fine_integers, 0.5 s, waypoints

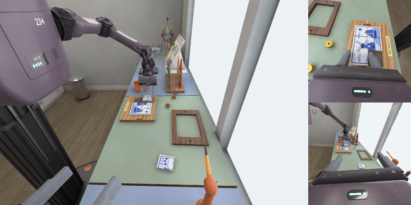R 364 -301 249, 33 94 -7, 91 -29 29, 110. L 399 318 50, 0 -72 -69, -100 0 0, 56. Base. Camera 494 -423 482, -6 84 -54, 100 5 -4
36393,-30086,24874,-13938,-13355,-16031,11000,39915,31810,5012,17502,-17447,7464,5576,0,0,0

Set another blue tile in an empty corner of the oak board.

36384,-30150,24856,-13938,-13356,-16040,11000,39925,31610,4612,17501,-17443,7469,4885,-21,20,0
